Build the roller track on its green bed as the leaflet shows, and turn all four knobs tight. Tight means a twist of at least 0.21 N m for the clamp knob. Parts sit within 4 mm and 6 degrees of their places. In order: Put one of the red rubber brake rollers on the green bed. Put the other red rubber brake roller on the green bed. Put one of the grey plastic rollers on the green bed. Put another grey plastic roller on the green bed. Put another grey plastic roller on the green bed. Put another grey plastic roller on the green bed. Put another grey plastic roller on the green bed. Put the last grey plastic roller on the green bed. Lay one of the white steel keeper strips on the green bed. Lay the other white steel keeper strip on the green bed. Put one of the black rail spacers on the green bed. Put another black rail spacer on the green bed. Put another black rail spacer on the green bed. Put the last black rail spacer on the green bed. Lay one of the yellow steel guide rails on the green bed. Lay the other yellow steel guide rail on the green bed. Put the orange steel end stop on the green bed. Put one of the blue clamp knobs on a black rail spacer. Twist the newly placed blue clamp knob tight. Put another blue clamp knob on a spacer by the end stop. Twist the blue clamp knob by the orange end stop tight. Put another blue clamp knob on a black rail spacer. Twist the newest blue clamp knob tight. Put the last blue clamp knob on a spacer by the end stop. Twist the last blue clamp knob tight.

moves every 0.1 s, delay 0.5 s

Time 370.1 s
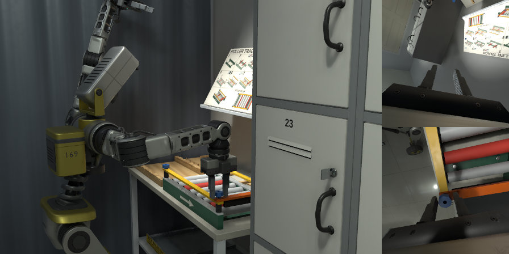C509 R520613577500600500584500554038e457567542 L457451701579528446553513584041e394503713

R500500500500477500500
R500501500500489500500
hold
R500500500
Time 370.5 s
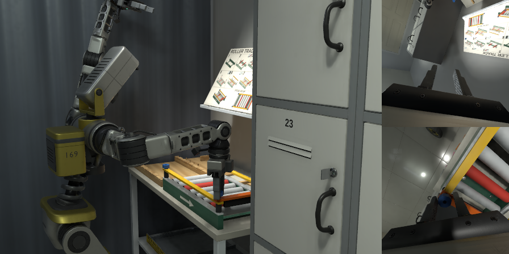C509 R520613577500600500525500597038e457567542 L457451701579528446553513584041e394503713

R500500500500500500481
hold
hold
hold
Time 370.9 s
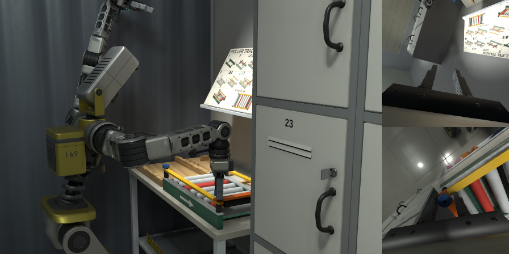C509 R520614577500600500495500600038e457567542 L457451701579528446553513584041e394503712

R500500501500504500500
R500500501500524500500
R500500501500544500500
R500500501500553500500
R500500501500555500500e500501500
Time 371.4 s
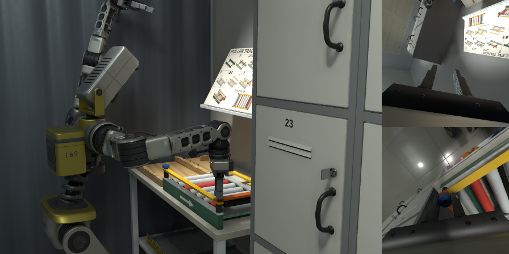C509 R520614577500600500495500600027e457567542 L457451701579528446553513584041e394503712

R500499501500556500500
R500499501500556500500
R500499502500556500500
R500499502500556500500
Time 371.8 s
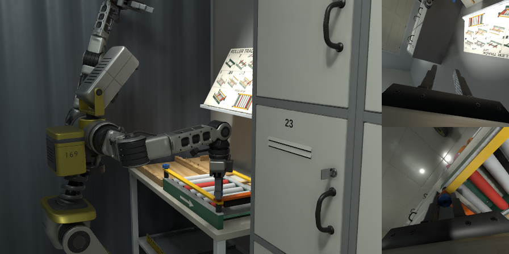C509 R520614576500600500538500593027e457567542 L457451701579528446553513584041e394503712

R501499502500555500500e501502500
R501499502500555500500 Le500499497
R501499502500556500500
R501499502500556500500
